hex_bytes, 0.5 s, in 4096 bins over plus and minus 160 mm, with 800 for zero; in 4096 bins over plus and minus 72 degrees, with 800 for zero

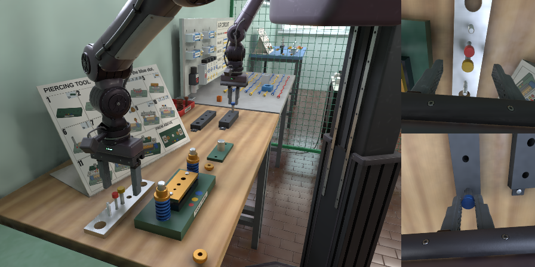R 145 351 1196, 0 100 0, -94 0 35, 19. L -183 369 560, 1 100 0, -93 1 36, 72. Base. Camera 427, 0 39 92, 100 0 0

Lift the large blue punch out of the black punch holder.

A7A7C45D6800800800FF28017FCA197FB802802B5A800800800
